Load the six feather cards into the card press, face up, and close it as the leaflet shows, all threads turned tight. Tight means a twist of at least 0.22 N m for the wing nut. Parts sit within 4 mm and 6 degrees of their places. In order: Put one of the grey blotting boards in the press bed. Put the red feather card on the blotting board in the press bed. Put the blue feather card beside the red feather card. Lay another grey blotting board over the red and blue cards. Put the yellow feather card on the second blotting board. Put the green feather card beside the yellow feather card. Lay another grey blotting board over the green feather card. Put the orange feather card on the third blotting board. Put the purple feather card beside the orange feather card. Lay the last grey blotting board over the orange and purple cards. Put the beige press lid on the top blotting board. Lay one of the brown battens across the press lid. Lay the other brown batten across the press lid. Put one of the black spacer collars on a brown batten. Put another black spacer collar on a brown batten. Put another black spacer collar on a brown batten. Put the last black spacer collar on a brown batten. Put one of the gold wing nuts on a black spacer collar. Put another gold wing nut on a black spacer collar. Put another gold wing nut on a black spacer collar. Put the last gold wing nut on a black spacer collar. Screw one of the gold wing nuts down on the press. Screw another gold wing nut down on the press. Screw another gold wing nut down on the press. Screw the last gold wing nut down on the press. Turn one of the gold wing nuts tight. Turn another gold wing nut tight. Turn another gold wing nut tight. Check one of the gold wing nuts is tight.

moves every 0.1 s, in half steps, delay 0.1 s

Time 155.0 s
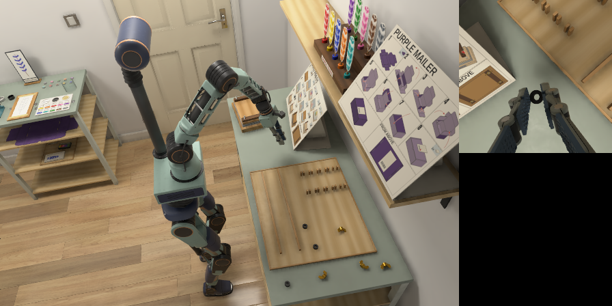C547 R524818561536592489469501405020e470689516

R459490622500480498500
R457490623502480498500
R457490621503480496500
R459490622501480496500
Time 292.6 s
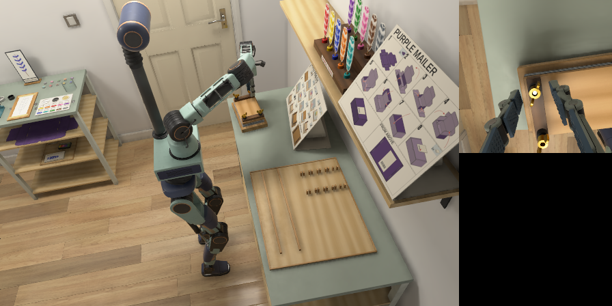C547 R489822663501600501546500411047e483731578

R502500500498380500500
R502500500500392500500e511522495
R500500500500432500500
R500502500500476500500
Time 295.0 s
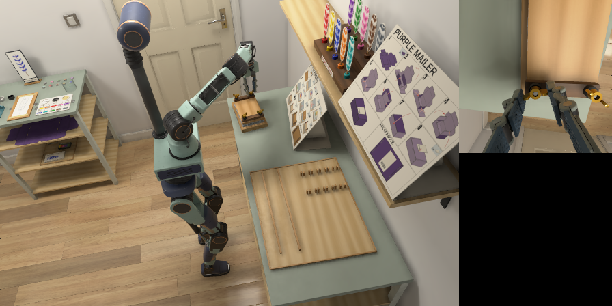C547 R489822664501600501410501457036e478724581

R496500501500616500500
R496500501500616500500
R496500501500608500500e480484511
R496498501500570500500
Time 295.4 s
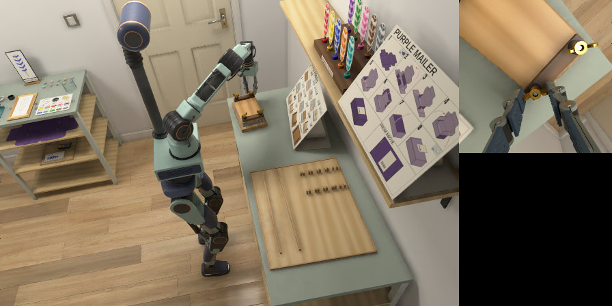C547 R489822664501600501409501541036e473720583

R496498501500526500510
hold
hold
hold
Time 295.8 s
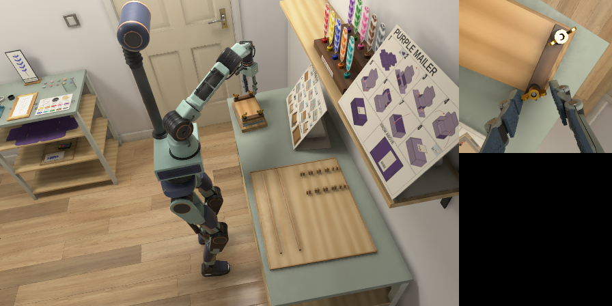C547 R489822664501600501420500560047e471719584

R500502500500492500500
R500502500500450500500
R500500500500406500500
R502500498500386500500
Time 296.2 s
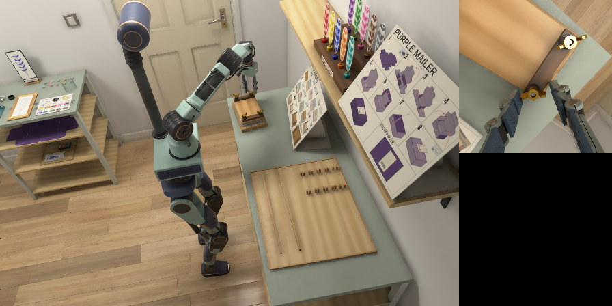C547 R489822664501600501407501537047e472719584

R502500498500382500500e524522487
R500500498498382500500
R500500500500382500500
R500500500500382500500e520522489
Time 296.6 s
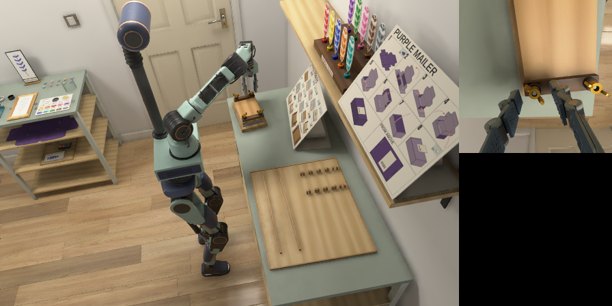C547 R489822664501600500413501451047e477723581

R500500498500382500500
R500502500500382500500
R502500500500382500500e515522492
R500500500500382500500
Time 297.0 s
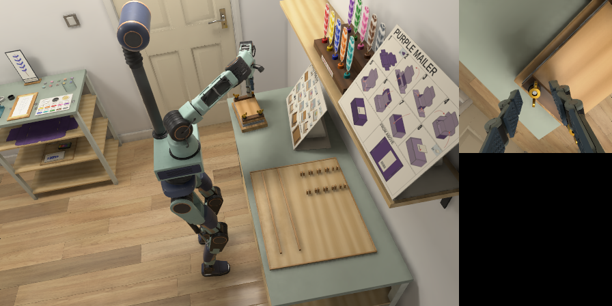C547 R489822664500600500485500401047e480728579

R502500498500382500500
R500500500500382500500e513524494
R502500502500390498500
R500502500500432500500
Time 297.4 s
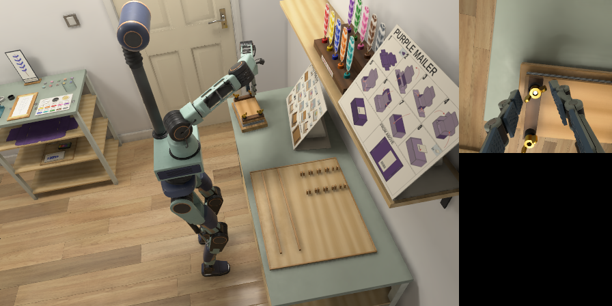C547 R489822664500600500567500426047e483733578

R500500500500476500500
R500500500
hold
R500500500500500500480
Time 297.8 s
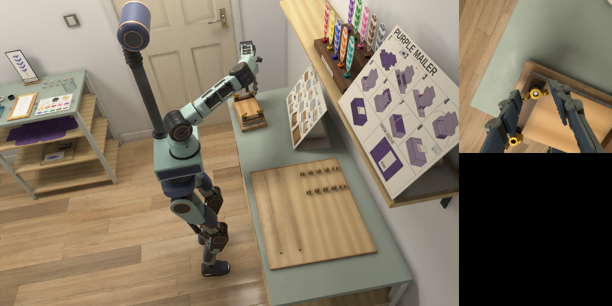C547 R489822664501600500581500441047e484734578

hold
hold
hold
R500500500500508500500
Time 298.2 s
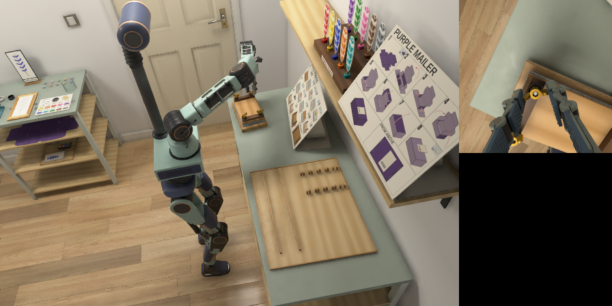C547 R489822664501600500581500441037e484734578

R500500500500548500500
R498500500500590500500e493488503
R498500498500608500500
R498500500500612500500
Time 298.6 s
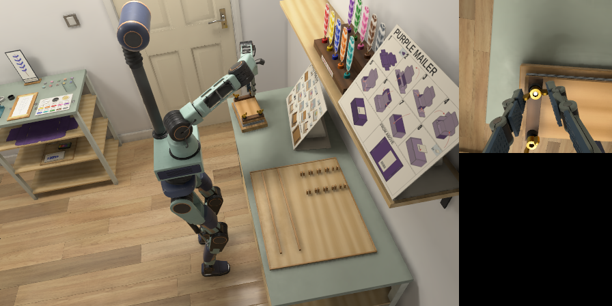C547 R489822664501600500546500411036e483733578

R498500500500612500500e489484506
R498500500500612500500
R498500500500610500500
R498500500500612500500
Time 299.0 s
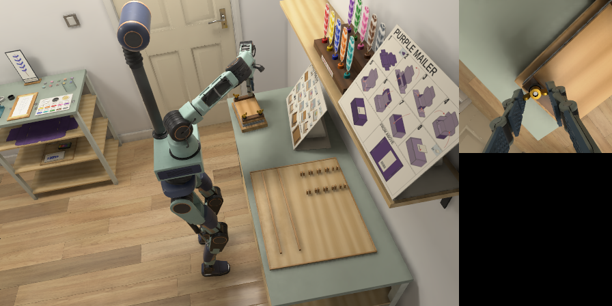C547 R489822664501600500464500407036e481729579

R496500499500610500500e487482506
R496500499500612500500
R496500499500610500500
R496500501500610500500
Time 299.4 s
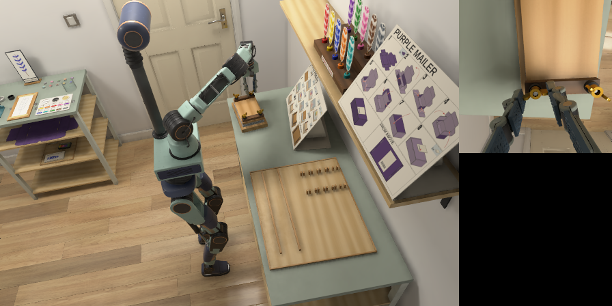C547 R489822664500600500406500465036e477724581

R498500502500610500500e482484510
R498500502500612498500
R498502502500610498500
R498502502500604500500
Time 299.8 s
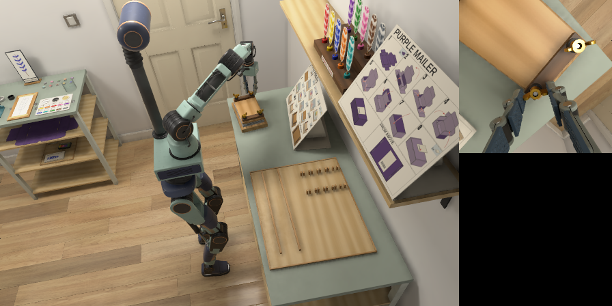C547 R489822664501600500411501545036e473720583

R498500502500566500500
hold
hold
R498500502500500500500
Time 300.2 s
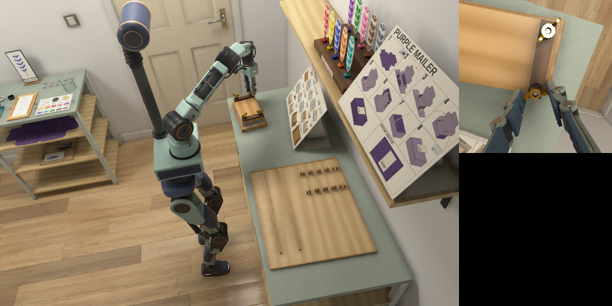C547 R489822664501600500435500576036e470718585

hold
R498500502500498500513
hold
hold
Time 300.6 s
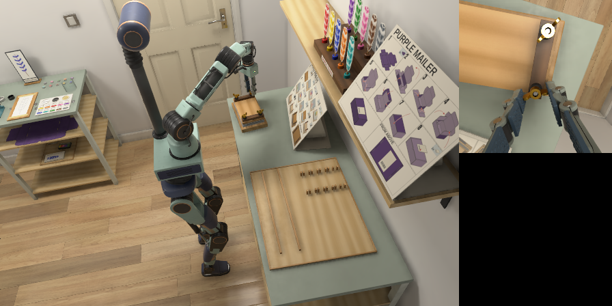C547 R489822664501600500436500576038e470718585

hold
hold
hold
R499460494500488500500e500482484
R498416486500476500500e497460467
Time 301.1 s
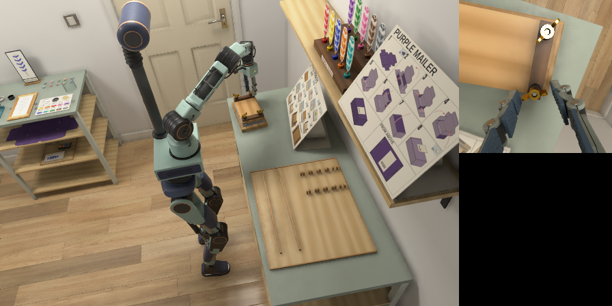C547 R489822664501600500435500576050e470718585

R496388473500462500500e492444454
R491378464500450500500e490438446
R490376456498446500500e488440442
R489378452498444500500e484444441
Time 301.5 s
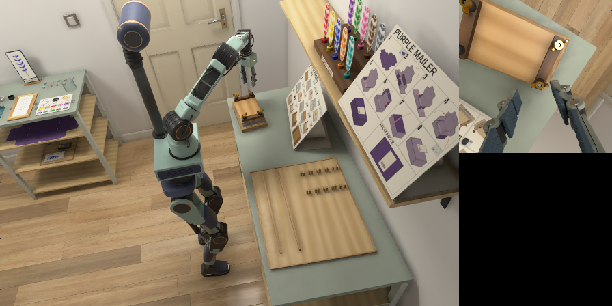C547 R488800659501600501417500556050e468706576

R488382442498444502500e481444433
R485398425498444502503e479444424
R482442404498444502500e479446410
R477494392498444502500e480452402
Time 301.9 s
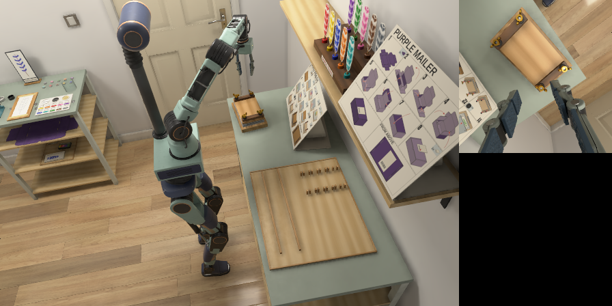C547 R485775646501600501402501517052e464693561

R482552402498446502500e493476420
R485596421498444502500e512498445
R488616442498444502500e531518468
R491622450498446502500e543530480
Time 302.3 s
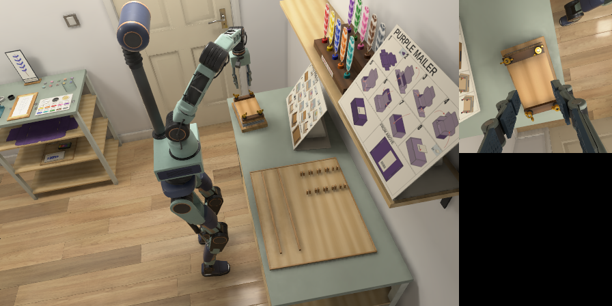C547 R481784625501600501403502475053e462687543

R490624454500446502500e550538489
R492622460500448500500e551542495
R496598475500462500500
R496576487500476500500
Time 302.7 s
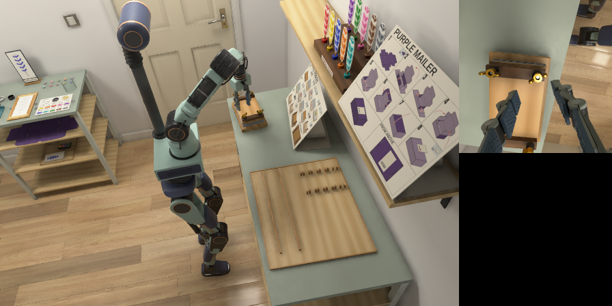C547 R479811616501600500421501438053e473695540

R499540494
R498512498500498500500
hold
hold
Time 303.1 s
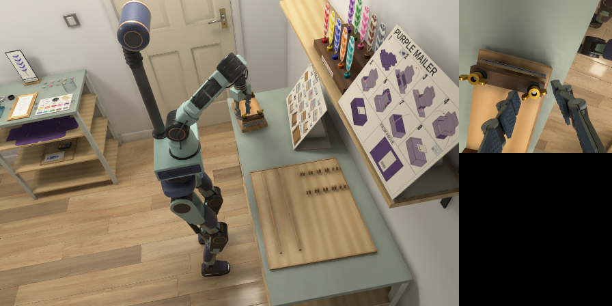C547 R479821614500600500429501430053e477700542

hold
hold
R504498501
R506496503498500500500
hold
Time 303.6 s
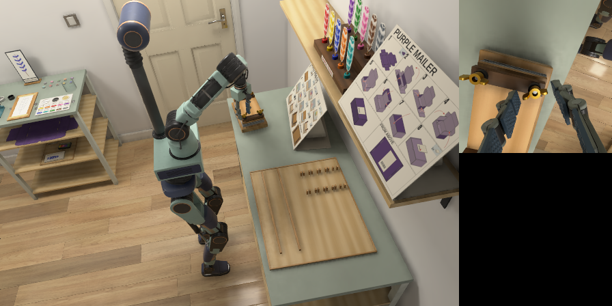C547 R479821614501600500428501430053e477700542

R500500500500500500474
R500500498500500500500
R500500500
hold
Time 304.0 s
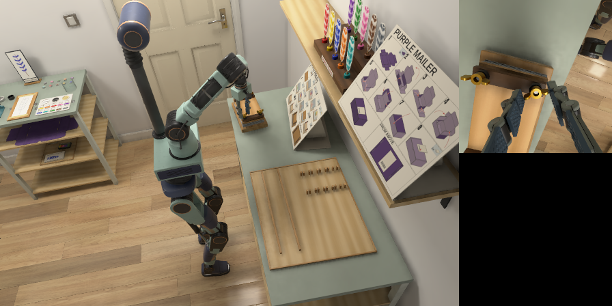C547 R479821614500600499429500430037e477700543

hold
hold
R502500502500508500500
R502500502500548500500
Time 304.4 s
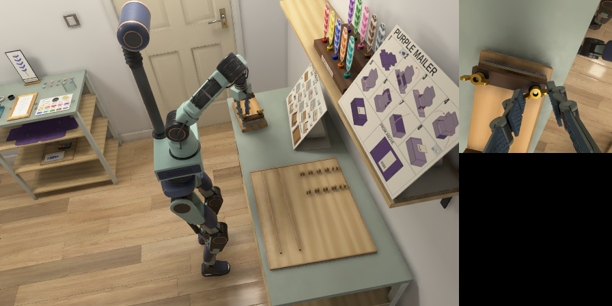C547 R479821614500600499428500431037e477700543

R501500504500592498500
R501500504500612498500e466474525
R501500504500616498500
R501500504500616498500
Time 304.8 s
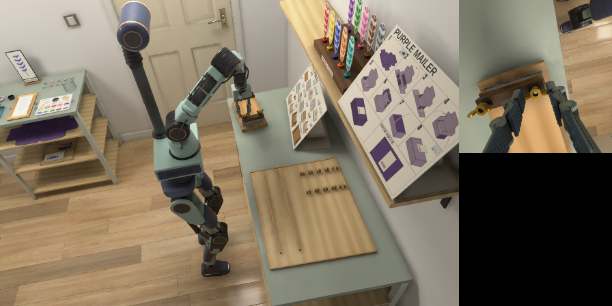C547 R479821614500600499400500490037e472696546

R501500504501616496500
R501500504501616496500e466480527
R503500505501616496500
R503500505500616498500
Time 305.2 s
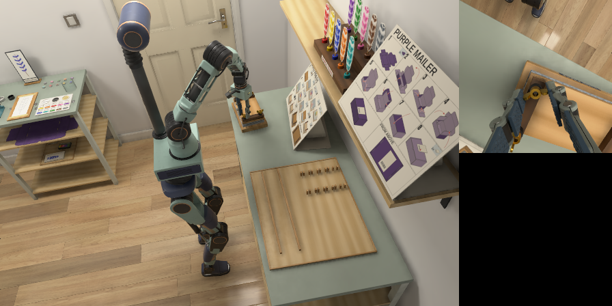C547 R479821614500600499429501570037e465691552

R503500505501614496500
R503500505501618496500
R503500505501618496500e470490524
R503500505500616498500
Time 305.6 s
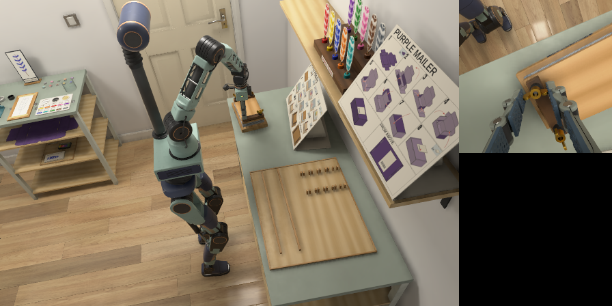C547 R479821614500600499508501600037e457688558

R503500505500614498500
R504500503501614496500
R504500503501614496500
R504500503500618498500
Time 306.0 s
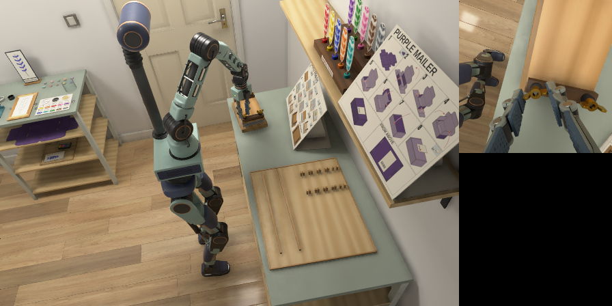C547 R479821614500600499581500559037e451686562

R504500503500616498500
R504500503501616496500
R504500501499608496500e465498529
R504500503498568498500
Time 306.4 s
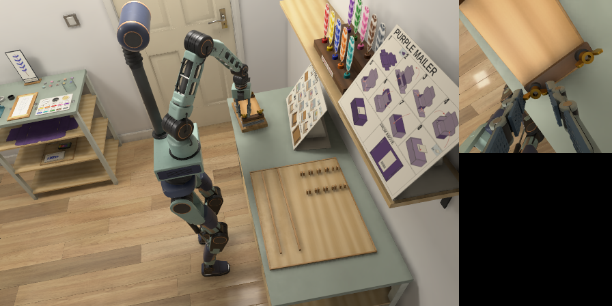C547 R479821614500600499598500478037e445685567

R504500503500526498510
hold
hold
hold
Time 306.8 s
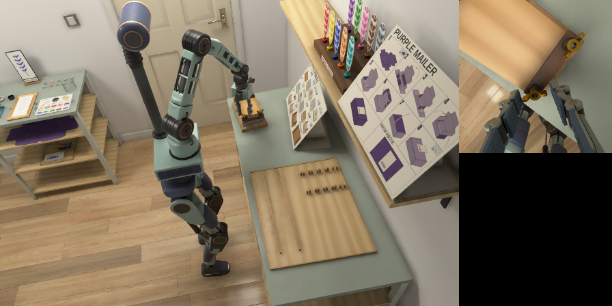C547 R480821614500600500591500458047e443685570

hold
hold
R500500500500450500500
R500500500500400500500
R500500500500382500500
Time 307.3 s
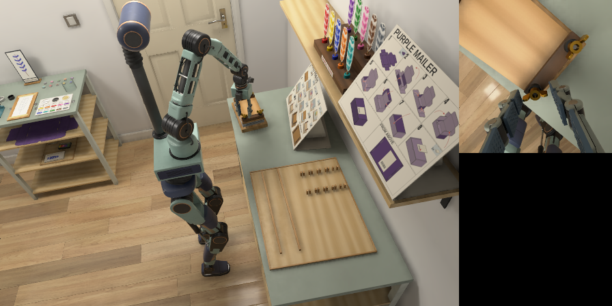C547 R480821614500600499596499472047e443685569

R500500500500382502500
R500500500500380502500
R500500500500382502500
R500500502500384502500
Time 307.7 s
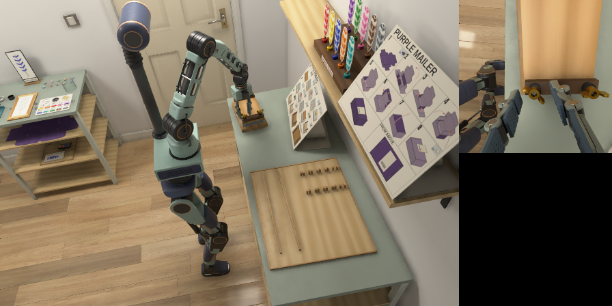C547 R480821614501600499581500558047e449685565

R500500502500382500500
R500500500500382500500
R498500500500380502500
R500502500500384502500e536512473
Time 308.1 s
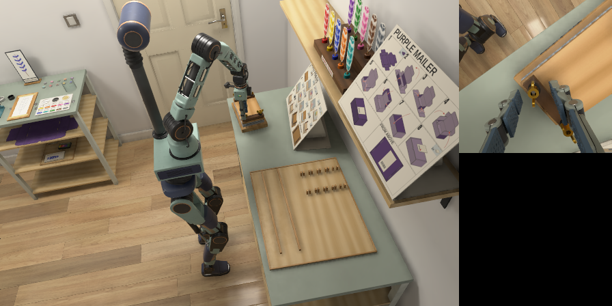C547 R480821615501600499505501600047e454686561

R500500500500384502500
R500500498500380502500
R500500500500382502500
R498502500500382502500
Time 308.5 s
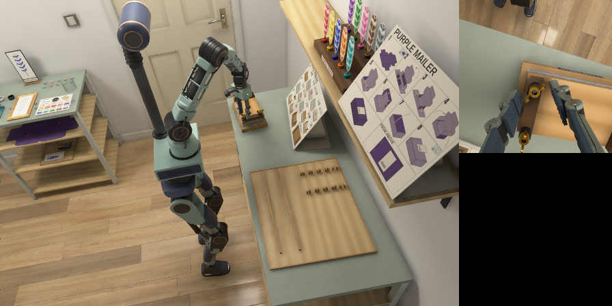C547 R480821614501600499426501567047e461689555

R500500500500382500500e537520471
R500500498500384500500
R500500498500384502500
R498500500500382502500
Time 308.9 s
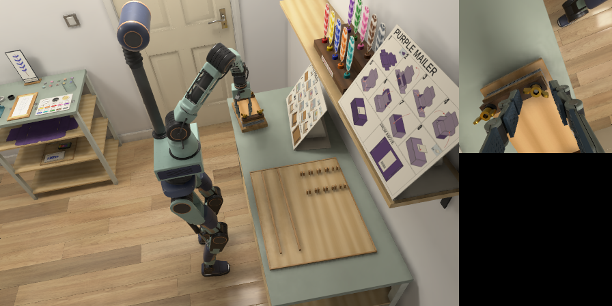C547 R479821614501600500401501484047e469693549

R500500500500384502500
R500502498500384502500e538534473
R500502500500382500500
R500500500500382500500
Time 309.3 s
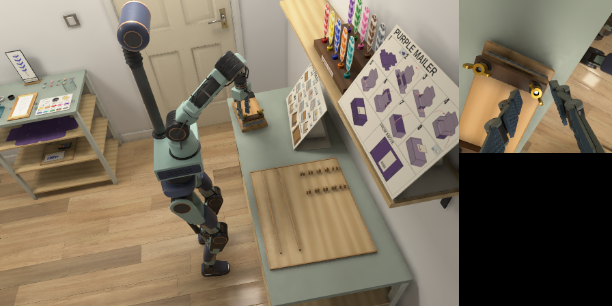C547 R479821614500600499451500413047e477699543

R500500500500382502500e534540477
R502500498500382502500
R502500498500384500500
R500500500500382500500e529540484
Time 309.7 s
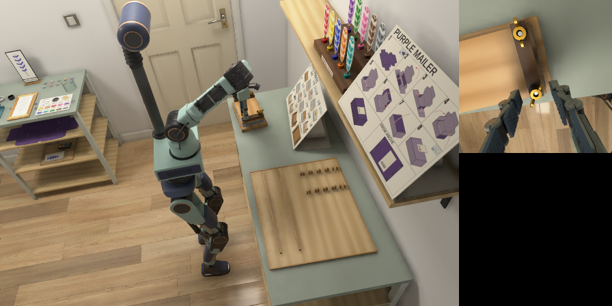C547 R480821614500600499538499407047e484708538

R500502502500390502500
R500502500500432502500
R500500500500476500500
hold
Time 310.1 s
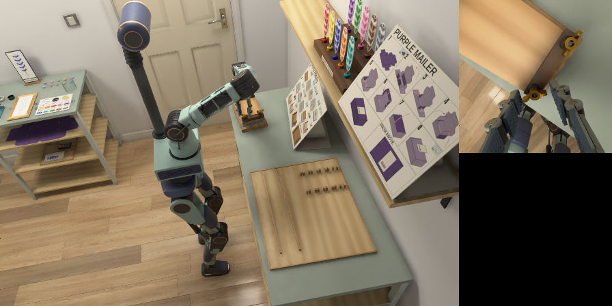C547 R480821614500600499590500457047e489715535

R500500500500500500500
hold
hold
R498502500
R496502499
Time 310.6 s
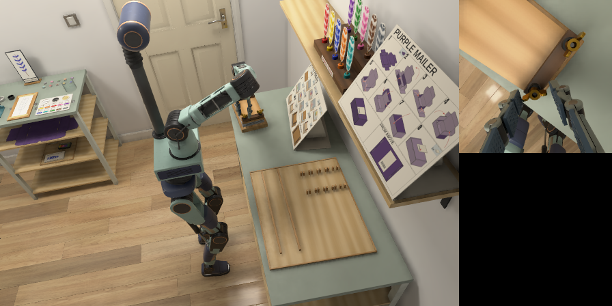C547 R480821614500600499591499458047e489715535

hold
R498500500502500500480
hold
hold
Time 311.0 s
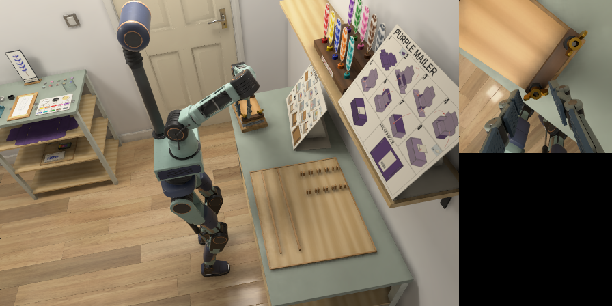C547 R479821614500600500591500458043e488714535

hold
hold
hold
R500500500500508500500
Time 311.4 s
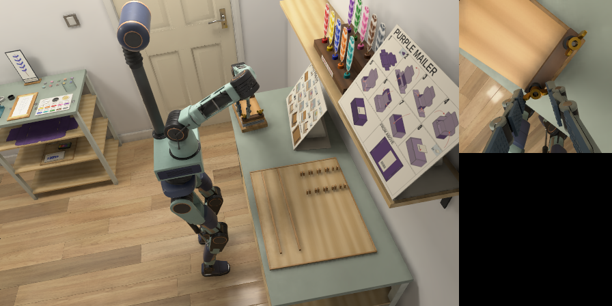C547 R479821614500600500591500458036e488714534

R500500500500546500500
R498500500500588500500e482474514
R498500500498608500500
R498500500500610500500e475466519
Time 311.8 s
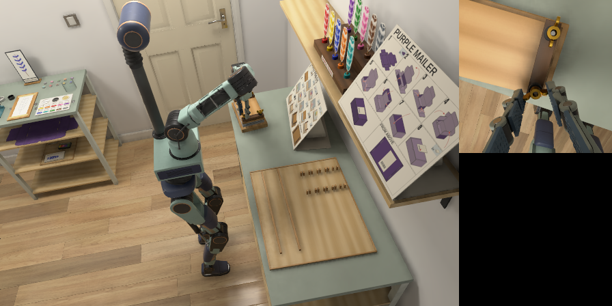C547 R479821614500600500564500423036e486711536

R498500500500612498500
R498500500498612498500
R496500501500612500500e471468522
R496500501500610500500
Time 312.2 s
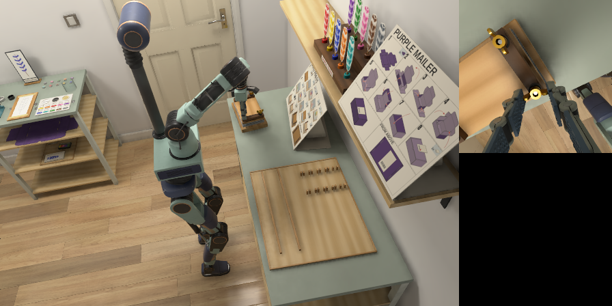C547 R479821614501600500484500401036e480703540

R496500501500610500500
R496500501500610500500
R495500503500612500500
R495500503500612500500e468478526
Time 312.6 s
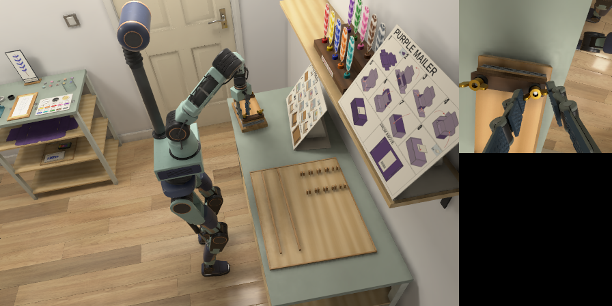C547 R479821614501600500416501446036e473696545

R495500503500610500500
R497500504500612500500
R497500504500612500500
R497500504500612498500
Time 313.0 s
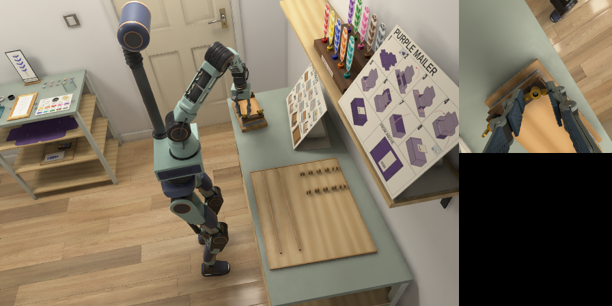C547 R479821614500600500404501527036e466692551

R497500504500612498500e470484524
R497500504500610498500
R497500504500608498500
R499500504500610498500
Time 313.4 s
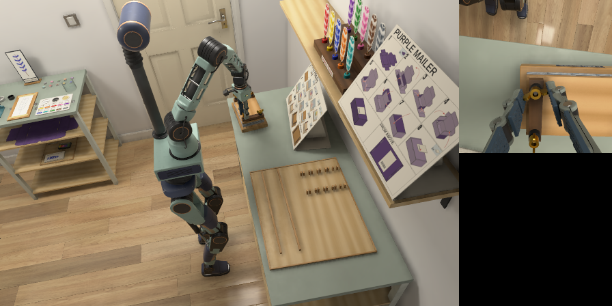C547 R479821614501600500457500590036e459688556

R499500504500610500500
R499500504500610500500
R499500504500610498500
R500500502500608498500e477496519
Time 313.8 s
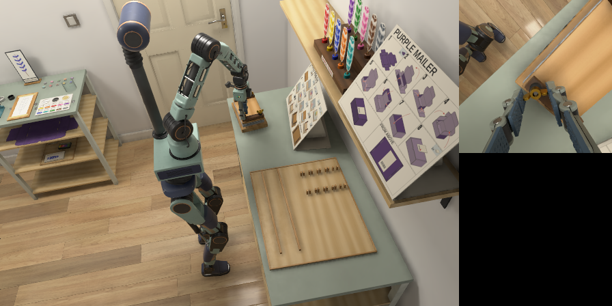C547 R479821614500600500539500592036e453686561

R500500502500610498500
R500500502500610498500
R500500502500610498500
R500500502500610498500
